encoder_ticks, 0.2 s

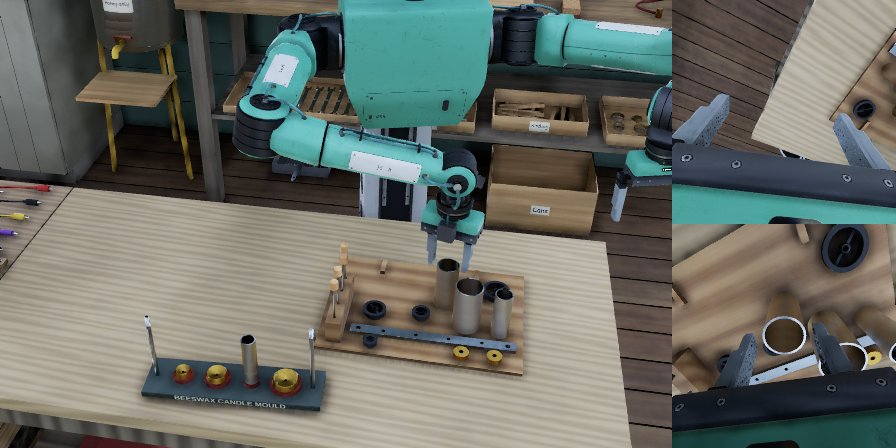R joints 93 16 -101 96 92 -80 -71, 550 11 899, 0 0 -100, 50 87 0, 59. L joints 101 54 -92 91 97 -97 37, 622 357 1048, 0 0 -100, 0 -100 0, 110. Torso joints 598. Camera 1808 -307 1923, -81 6 -59, 8 100 -1
3103,2233,900,3136,3093,1140,1236,59,3201,2663,1005,3082,3150,940,2472,110,598

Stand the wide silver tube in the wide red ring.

3087,2230,891,3133,3073,1153,1239,59,3201,2663,1005,3082,3150,940,2472,110,598
